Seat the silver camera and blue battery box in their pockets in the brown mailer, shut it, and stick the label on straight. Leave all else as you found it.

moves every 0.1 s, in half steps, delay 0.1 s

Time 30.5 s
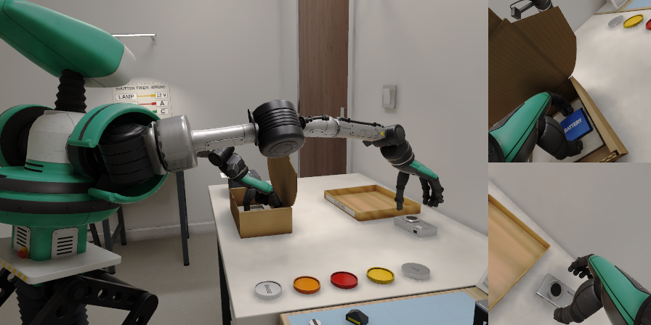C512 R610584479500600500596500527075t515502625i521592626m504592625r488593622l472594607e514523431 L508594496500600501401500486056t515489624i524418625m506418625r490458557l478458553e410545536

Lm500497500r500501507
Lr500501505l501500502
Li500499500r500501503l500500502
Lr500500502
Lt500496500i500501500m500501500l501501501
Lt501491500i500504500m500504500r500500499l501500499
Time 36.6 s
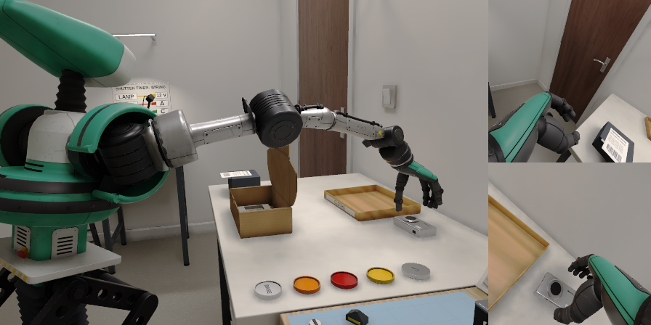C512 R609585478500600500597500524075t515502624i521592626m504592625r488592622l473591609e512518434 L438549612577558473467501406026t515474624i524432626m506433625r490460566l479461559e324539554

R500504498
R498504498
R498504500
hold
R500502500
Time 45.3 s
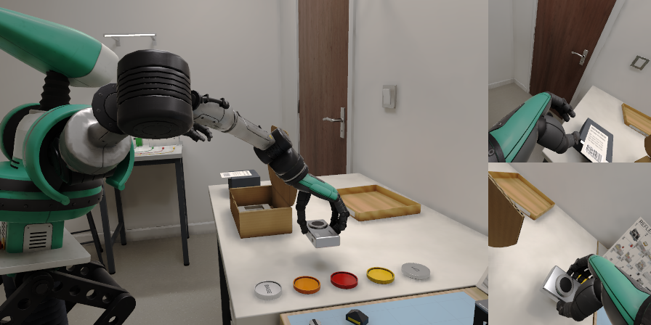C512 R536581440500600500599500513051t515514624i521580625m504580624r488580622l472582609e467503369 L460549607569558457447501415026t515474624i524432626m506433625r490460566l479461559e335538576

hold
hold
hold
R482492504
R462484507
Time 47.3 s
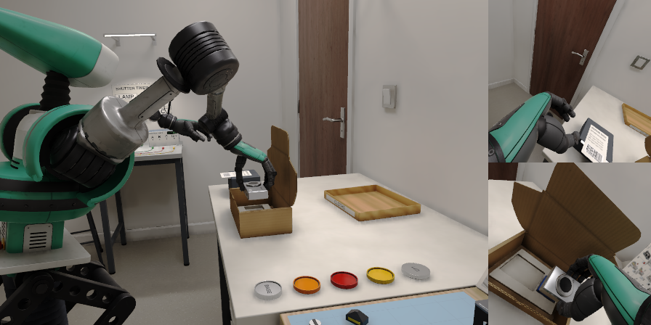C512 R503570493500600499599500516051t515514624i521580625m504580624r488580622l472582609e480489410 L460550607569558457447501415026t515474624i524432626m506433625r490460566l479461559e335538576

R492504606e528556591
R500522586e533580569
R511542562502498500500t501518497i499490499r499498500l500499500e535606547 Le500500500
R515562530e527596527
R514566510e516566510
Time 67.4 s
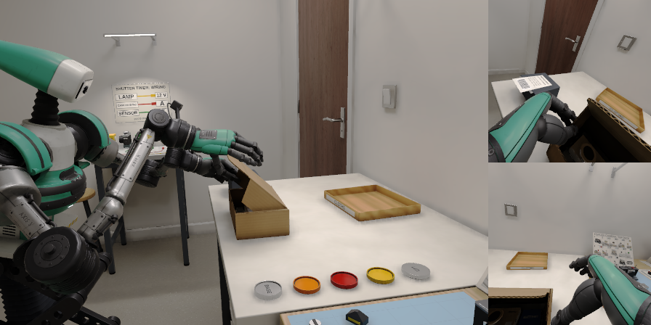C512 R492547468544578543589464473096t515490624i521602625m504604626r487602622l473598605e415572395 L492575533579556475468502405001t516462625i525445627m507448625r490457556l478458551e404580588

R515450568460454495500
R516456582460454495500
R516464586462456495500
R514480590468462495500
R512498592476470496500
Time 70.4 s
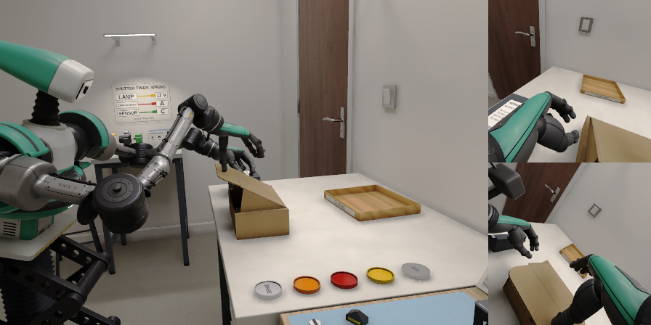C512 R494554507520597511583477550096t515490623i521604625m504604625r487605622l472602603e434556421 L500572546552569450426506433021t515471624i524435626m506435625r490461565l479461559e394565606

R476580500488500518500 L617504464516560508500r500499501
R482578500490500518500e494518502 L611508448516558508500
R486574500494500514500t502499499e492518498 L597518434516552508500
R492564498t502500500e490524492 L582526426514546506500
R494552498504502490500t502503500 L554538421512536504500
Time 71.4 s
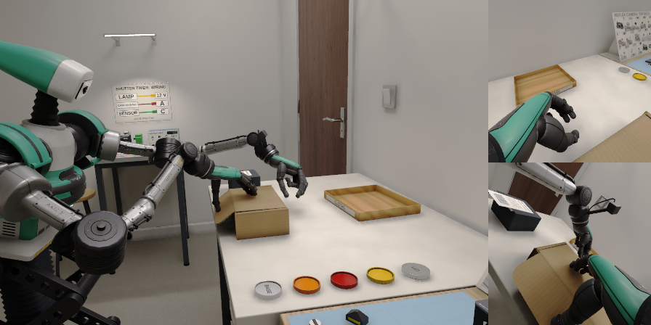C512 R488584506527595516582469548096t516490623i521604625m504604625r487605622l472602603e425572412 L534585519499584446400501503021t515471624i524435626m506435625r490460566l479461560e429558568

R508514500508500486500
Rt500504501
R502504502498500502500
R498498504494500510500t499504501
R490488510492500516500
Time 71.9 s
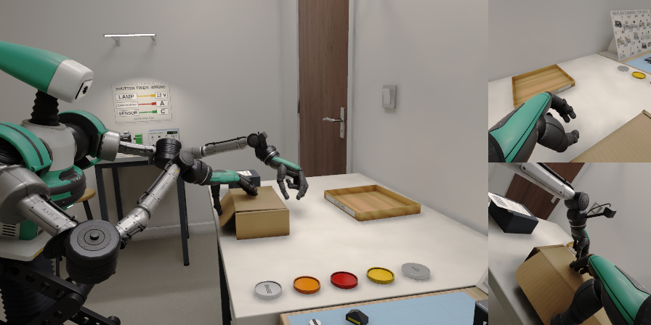C512 R488584506531593518580464548096t516490623i521604625m504605625r487605622l472602603e422575409 L534586519499585447400501503021t515471624i524435626m506435625r490460566l479461560e429558567

R480480514490500520500
R468482517494500510500 L500498500
R458490517500500496500
R462500513506500488500
R472504507508500486500t500497500
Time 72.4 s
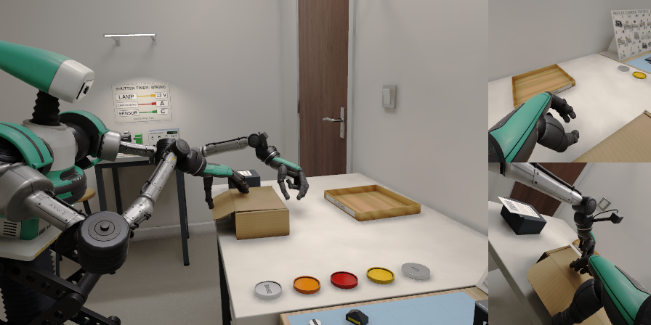C512 R480582509525596514582472549096t515494623i521604625m504604625r487605622l472602603e425573414 L535586519499585447400501503021t515471624i524435626m506435625r490460566l479461560e429558567

R486504504506500490500t500496500
R494502502
Re500494494
hold
hold
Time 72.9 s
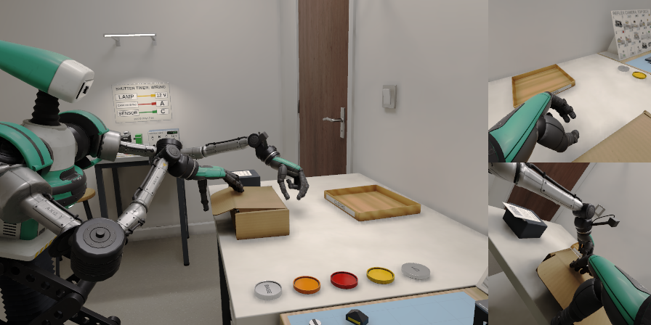C512 R478582510530594518581465548096t515490623i521605625m504605625r487605622l472602603e423575412 L535586519499585447400501503021t515471624i524435626m506435625r490460566l479461560e429558567

hold
hold
L492500488
R500500500 L482500478
R510500502500498498500 L479500474
R520500506502498496500i500499500 L480500478
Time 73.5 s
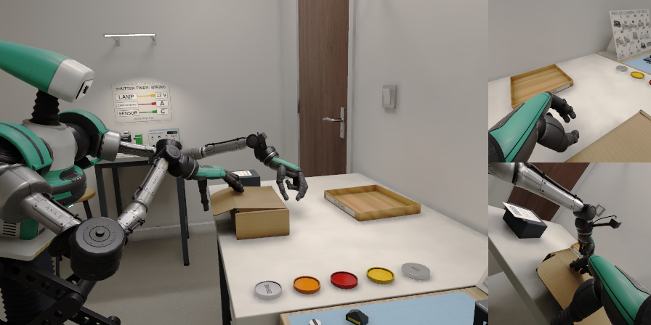C512 R478582510530594518581465548096t515490623i521605625m504605625r487605622l472602603e423574411 L533586516499585447400501503021t515471624i524435626m506435625r490460566l479461560e429559568

R524494506506500490500 L488500486
R522488502508500486500
R518480498508500486500t499502501i500501500
R516476496508500488500t498507502i500499500m500498500r500498500l500499500
R516476498506500488500t497510503i500498501 Lt500504501
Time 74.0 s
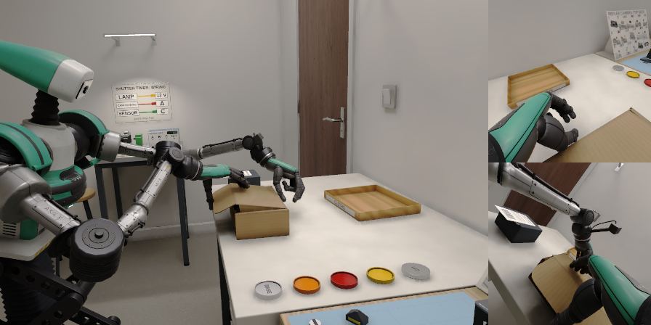C512 R483580511537590522577457546096t517484622i521604625m504604625r487605622l472602603e422575411 L530586514499585447400501503018t515468624i524435626m506435625r490460566l479461560e428560569

R516478498506500488500t498506502i500495500m500497500l500498501 Lt500505501
R518480496506500488500t498507503i500497501r500494500l500497501 Lt500507501
R522482496504500490500t499510503i500496501m500498501r500493500 Lt500508501
R528486499500500500500t498518505i500495502m500497501 Lt501509501
R534490501494500508500t498523506i500492502m500496501l499502499 Lt501510502
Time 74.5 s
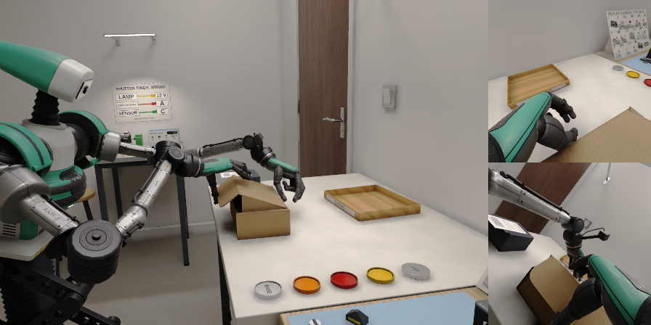C512 R486575511545585527573448544096t518483621i521600626m504601625r487600622l473596607e422575410 L531586514499585447400501503017t515467624i524435626m506435625r490460566l479461560e428560569

R536496503492500514500i500493501 Lt501510502
R534502503492500514500t498516503i500490501m500496500r500498500l499502499 Lt501510502
R532508503492500514500i500487501 Lt501510501
R530510503492500514500i500486501m500497499r500498500
Ri500485501r500498500l499502499
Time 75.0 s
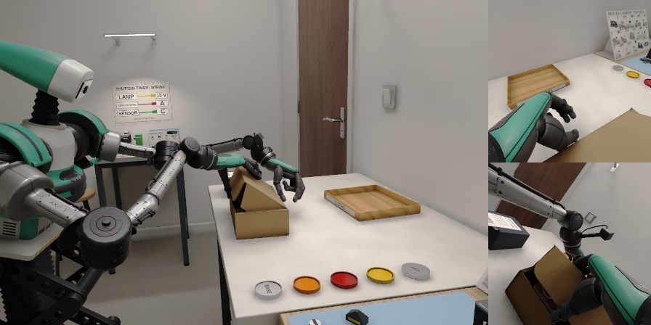C512 R495573512537590522578457546085t518498626i521599626m504596626r487595622l473592608e427570415 L531586514499585447400501503020t515470624i524435626m506435625r490460566l479461560e428560569

R508508500496500506500i500486501m500498500 Lt500509501
R502506498t499510501i500487501m500498500r500497500l499501500 L498502498
hold
Ri500488501m500498500 L498502498t500505501
Rt499509500i500487501m500498500r500498500l499500500
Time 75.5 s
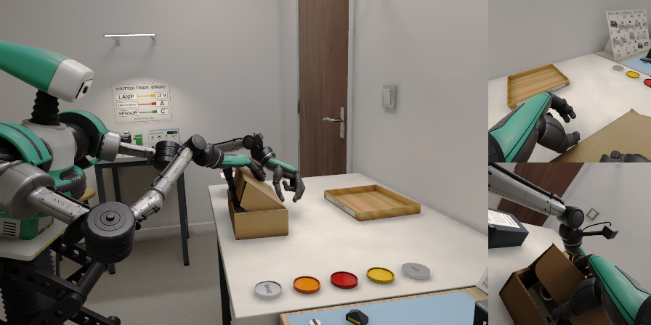C512 R497574512534592521579460547077t517501626i521594626m504593625r487592622l473592608e428569417 L531586513499585447400501503024t515474625i524435626m506435625r490460566l479461560e428560569

Ri500486501l500499500 Lt500503500
R502508500494500508500t499508500
R502510500490500514500e514480510 Lt500502500
R502514500488500518500
R504516502488500520500i500488501 Lt500502500
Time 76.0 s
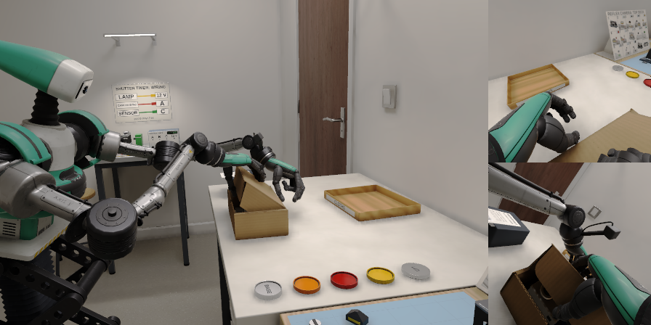C512 R497574512531593519580464548075t518503626i521594626m504591625r487590622l473591608e429567418 L530586513499585447400501503023t515473625i524435626m506435625r490460566l479461560e428560569

R506516502488500520500t498508500i499488500m500498500r500499500l500499501
R506512500488500518500t498503500i499497500m500499500r500497500l500498501
R502514500488500520500t498500499i499500500m500501500
R500514498488500520500i500501500m500501500r500499500 Lt499502501
R494518500486500522500t499502500r500501500l500501500
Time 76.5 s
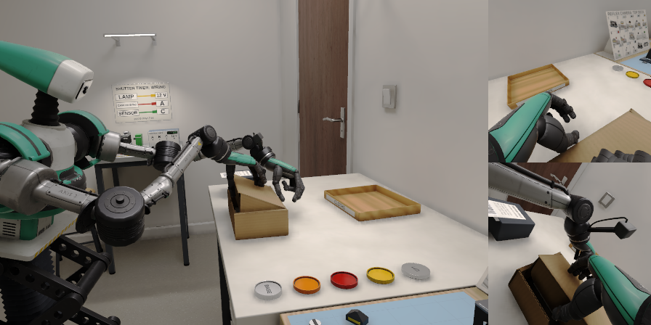C512 R497576512516598510584481550074t518501625i520588626m504591625r487587622l473590609e432563423 L530586513499585447400501503022t515472624i524435626m506435625r490460566l479461560e428561569

R488522500486500524500t500504501i501497500m500499500r500502500 L500502500
R490524502486498524500t500504501i501497500m500501500r500503500l500502499 L502490510e500490508
R494524504486498524500t499504501i501497500r500503500l500503499 L506472522t501500500i500501500m500501500e502482512
R496518502t498503501i501497501m501500500r500503500 L503446544500498498500t500499500e500474522
R496512502494498510500 L497432564500498498500t500497499e493474536
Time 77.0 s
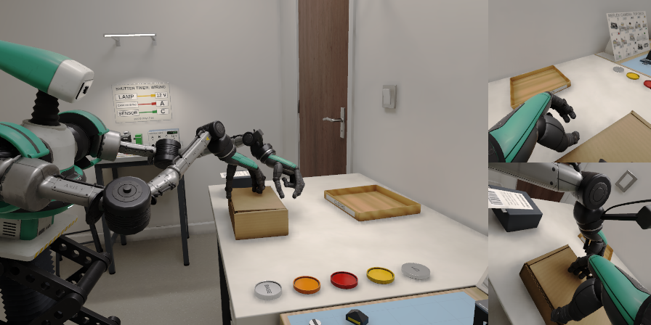C512 R495579512501600501586499551078t519499625i521590625m503593625r487590622l473590609e434559429 L531583515499585447400501504023t514473625i524435626m506435625r490460566l479461560e428559570

R496492500498500502500t499493499i500509500m501509500r500510500l499508496 L466442577502496492500
R494472496500500498500t498490498i500515498m501513500r500513500l499511495 L430472585506494486500
R497458470502500494500t498490498i500514498m500512500l500508496 L404494588510492482500
R495456438504500492500t498495499i500507499m500504500l499506497 L394500586510492482500
R498470404506500490500 L394502582510492480500
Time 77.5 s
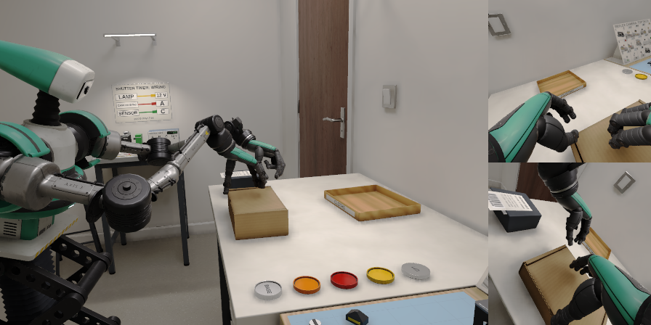C512 R494574509501600500586499551096t516490624i521604624m504606625r487604622l473601604e435558428 L516573537512587452401512498019t515470624i524436626m506436625r490460566l479461560e416560591

R498484382508500490500e468514393 L394502582512490478500
R499492372506500490500 L396502584515488474500
R499494374506500490500 L396502584515488470500
R498494394504498492500t500499500 L409500570515488470500
R500496420504500494500 L425500554517488472500
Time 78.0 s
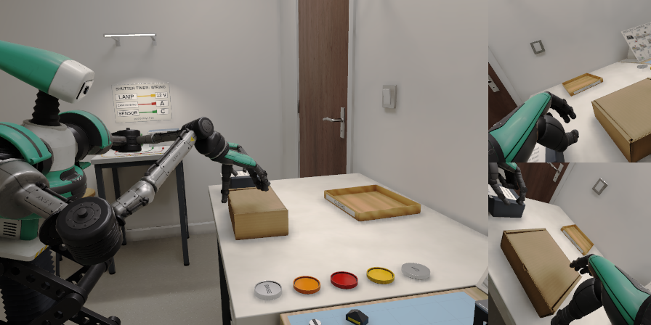C512 R494570478511599506585487551096t515490624i521604625m504605625r487604622l472603603e425561402 L491573560537586465407536490019t515470624i524436626m506436625r490460566l479461560e380551616

R501498436502500496500 L437500545517490474500e418396508
R503500446502500496500 L443504541515490474500e430422499
R501498458 L449502535515488470500
R499496470502500498500 L455502529517486468500
R498500476 L457506529519486466500
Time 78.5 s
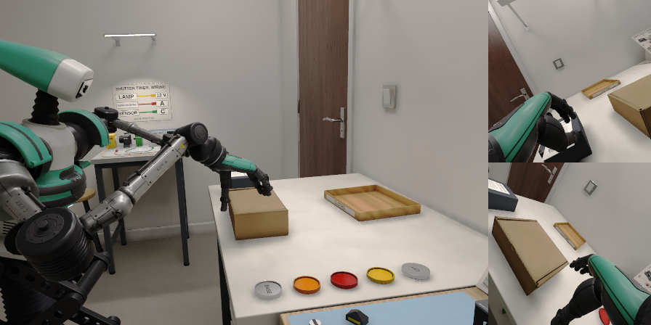C512 R494569464515599509584483551096t515489623i521604625m504605625r487604622l472603603e416562390 L476573571562577483421560488019t515470624i524436626m506436625r490460566l479461560e358529618

L455512529521482458500
R500500496 L453520525525480450500
L456528521525480452500
R500500500 L466536517521482460500
L490540512512488476500
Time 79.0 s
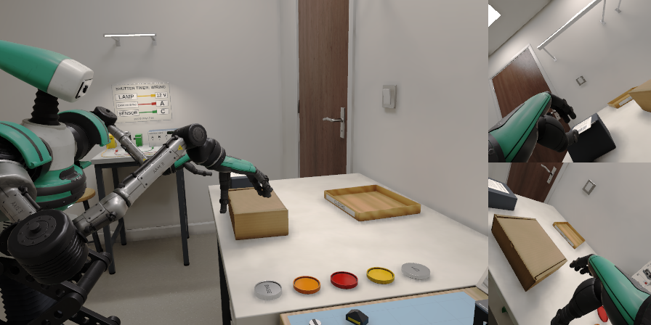C512 R494569462515598509584482551096t515489623i521604625m504605625r487604622l472603603e414562388 L465576579587549508451587492019t515470624i524436626m506436625r490460566l479461560e355530618

L510536506504496490500
L514522504502498496500
hold
L500502500
hold
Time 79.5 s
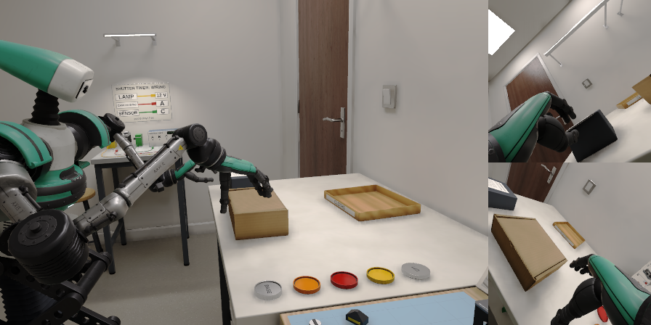C512 R494569461515598509584483551096t515489623i521604625m504605625r487604622l472603603e415562388 L466582580590541513459591494019t515470624i524436626m506436625r490460566l479461560e361537619

L504500500
L516502504
L528502507
L534502509
L536502509
L532502507
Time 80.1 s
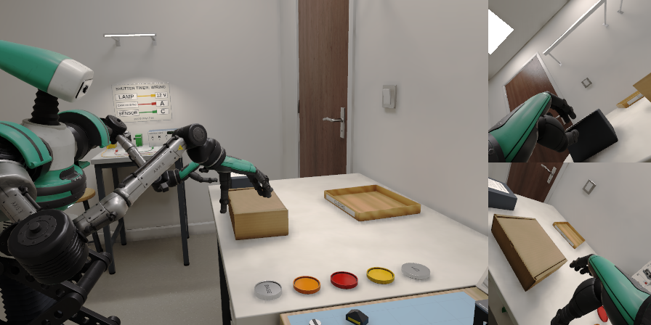C512 R494569461515598509584483551096t515489623i521604625m504605625r487604622l472603603e415562388 L471582582590541513459591494019t515470624i524436626m506436625r490460566l479461560e363539619

L524500504t500498500i500504500m500503500
L512498502t500496500i500506500m500505500
L504498502i500506500
Lt500496500i500506499m500505500
Lt500496500i500506499m500505500
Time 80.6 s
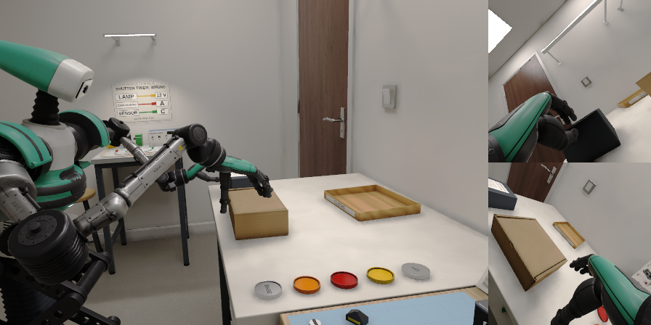C512 R494569462515598509584483551096t515489623i521604625m504605625r487604622l472603603e414562388 L477583583590541513459591494013t515468624i524441626m506439625r490460566l479461560e366542619

Lt500496500i500506500m500505500
Lt500496500m500505500
Lt500496500i499499500m500505500
L500498500t500496500
L504486500t500497499i499505499m500502499
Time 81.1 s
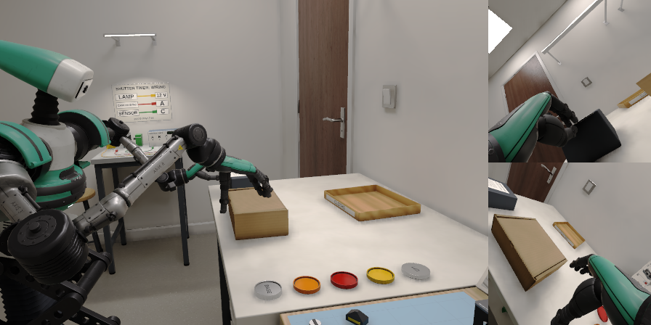C512 R494569461515598509584483551096t515489623i521604625m504605625r487604622l472603603e414562388 L477582583590541513459591494001t515463624i524446626m506446626r490460566l479461560e366542619

L508470500t501493497i499507498m500503497r500500498l500500498
L510460500t501490496i499509498m499505497r500500497l501500497
L510454502i499506498
L514448502t501490497r500500497l501499497
L516444502r500500497
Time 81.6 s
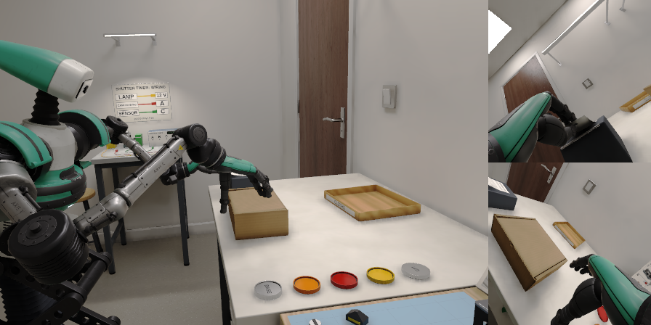C512 R494570461515598509584483551096t515489623i521604625m504605625r487604622l472603603e415562388 L479575583590542513459591494000t515461624i524450626m506448625r490460564l479461557e364539619

L516436502l500500498
L514430496r500500497l500500498
L512430480
L513438456500502500500i498505498r500499497l500499498
L518460422
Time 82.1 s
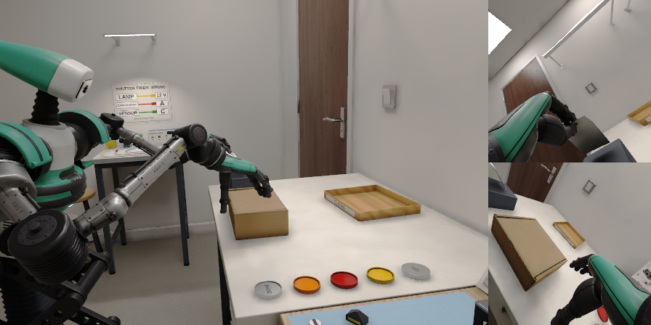C512 R494569462515598509584483551096t515489623i521604625m504605625r487604622l472603603e415562388 L482559582590541514459591494000t515460624i524450626m506448625r490460559l479460554e362535619

L522482396
L524496382500502500500r499499498l500499498
L526496381e605566472
L524496380502502500500e609564458
L524494378502502500500r500498499e607562444
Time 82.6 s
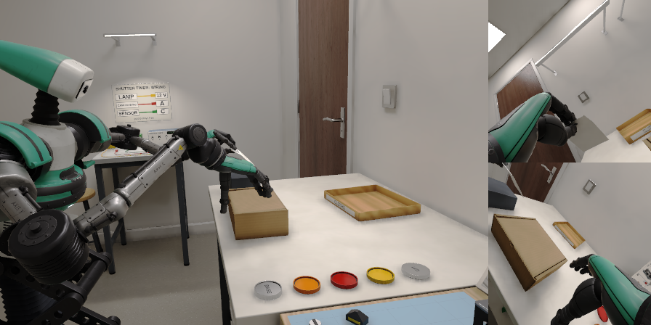C512 R494570462515598509584483551096t515489623i521604625m504605625r487604622l472603603e415562388 L488553556590542512459591494000t515460624i523450626m506448625r490458556l478459551e381549616

L524496380500502500500e603558432
L524496382e598548424
L522504386500502498500e586542420
L522508394500504498500e572534419
L518516406e556528425
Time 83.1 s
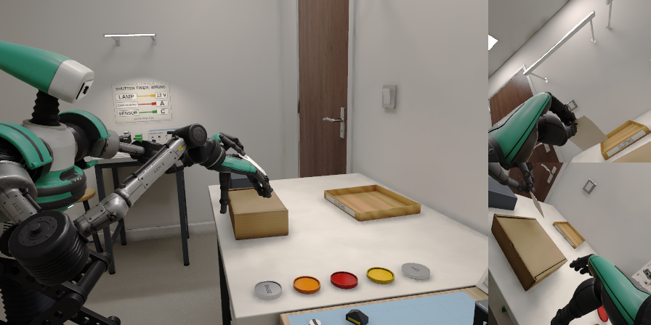C512 R494570461515598509584483551096t515489623i521604625m504605625r487604622l472603603e415562388 L495553525590542511459591496000t515460624i523450626m506448625r490457556l478458551e408563597

L516520420e543524433
L511520440
L507516460
L502508480
L500502492
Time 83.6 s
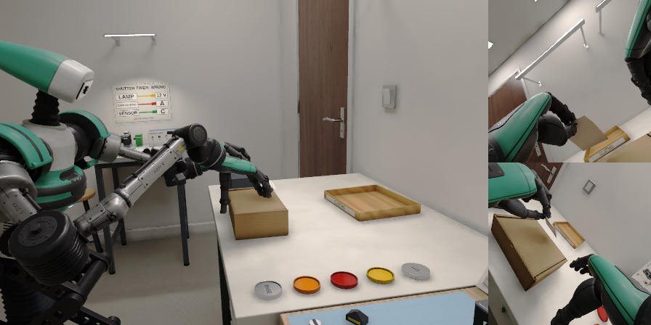C512 R494570461515598509584483551096t515489623i521604625m504605625r487604622l472603603e415562388 L499558506591541510459591496000t515460624i523450626m506448625r490457556l478458551e418569582

L500500500
hold
L500502502
L498510502496498500500
L496518502492496500500
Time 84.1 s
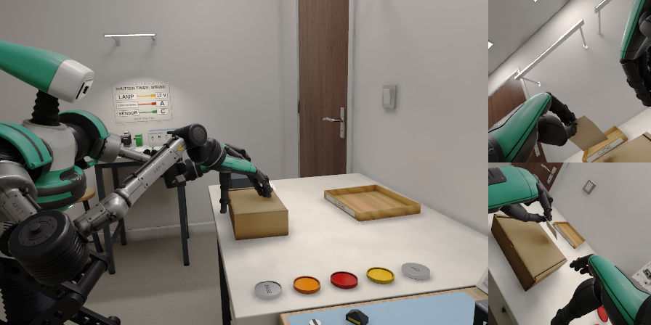C512 R494569461515598509584483551096t515489623i521604625m504605625r487604622l472603603e415562388 L499558505591541510459591496000t515460624i523450626m506448625r490457556l478458551e418569581

L494520500492494498500
L496518500494496498500
L498512500496498500500
R502500504500498500500 L500506502
R510500514496490502500 L498508502
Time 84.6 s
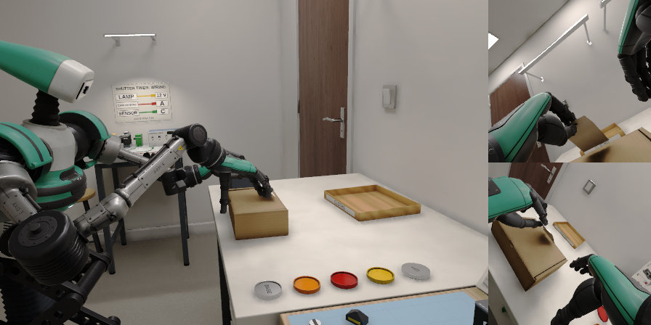C512 R494570461515598509584483551096t515489623i521604625m504605625r487604622l472603603e415562388 L499563506591541511460591490000t515460624i523450626m506448625r490457556l478458551e418573579

R519500526494482506500 L498516500
R533500543488470512500 L496522500e498502500
R545502559486460516500 L494524500
R551502573482452518500 L490524500
R544506581484452518500 L486528500
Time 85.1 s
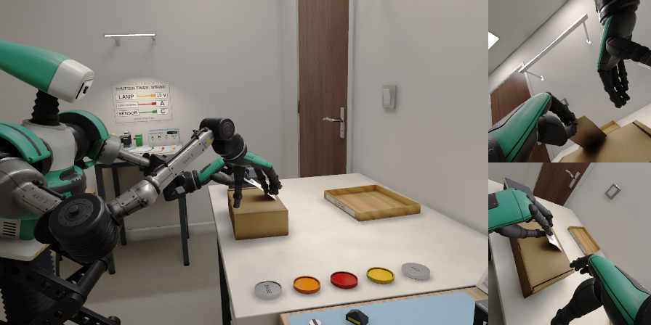C512 R502570472504600502570496571096t515489623i521604625m504605625r487604622l472603603e425559399 L498568506590541511460591490000t515460624i523450626m506448625r490457556l478458551e417573579

R522514586488466510500 L486526500
R500524582494482504500 L486522500
R489528562 L492512498
R487528540 L496502498
R490532518
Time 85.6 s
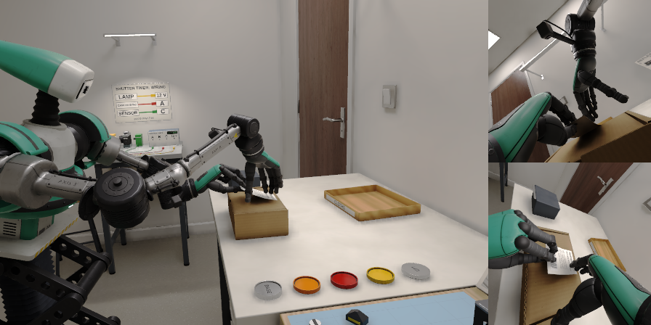C512 R505575490497600494553507585096t515489623i521604625m504605625r487604622l472603603e435553421 L495573505591541511460591490000t515460624i523450626m506448625r490457556l478458551e415576579

R492530506
R496516500
Rm499500501
hold
hold
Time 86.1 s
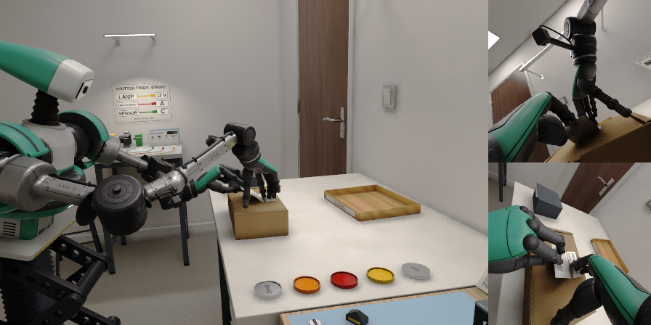C512 R503579492498600495553505585096t515489624i521604625m504605625r487604622l472603603e434556421 L495573505590541511460591490000t515460624i523450625m506448625r490457556l478458551e415576579

L498500500t501493498i499504499m500502499
Rm500500501 L496500500t500498500i500501500m500501500
L492502500t500501500i500499500m500499500
L492502500t500501500i500497500m500499500
L492502500t500501500i500497500m500497500
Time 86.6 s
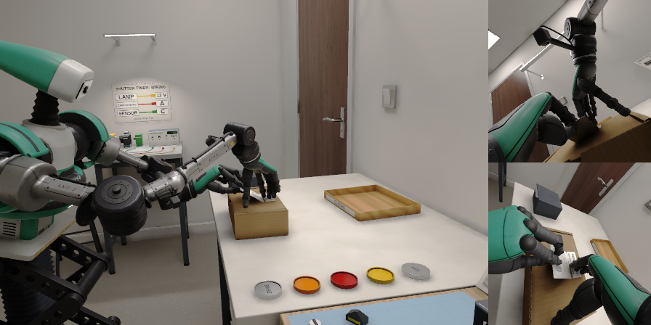C512 R503579492498600496553505585096t515489624i521604625m504604625r487604622l472603603e434556421 L494573505590541511460591490000t514463625i523450625m506448625r490457556l478458551e415577579

L494500500t500501499i501493501m500497500
L494500500t500505499i500493499m500493500r500501502l500501501
Lt500509499i501485501m500491500r500502504l500501503
Rm501500500 L496498500t500508499m500492500r500504505l500502506
Lt500506499i501491500r500502506l501501505
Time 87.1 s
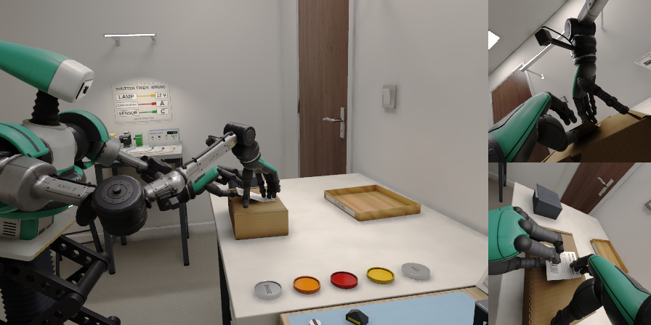C512 R504579492498600496553504585096t515489623i521604625m504604625r487604622l472603603e434556421 L493574505590541511460591490017t515472625i523441626m506439625r490458558l478460553e414577580

L496498500r500500504l501500502
Rm500500501 Lr500499503l501500502
L496498498t501499499r500500502l500500502
Lt501498499r500500502
L496498498t501497500r500500502l500500502
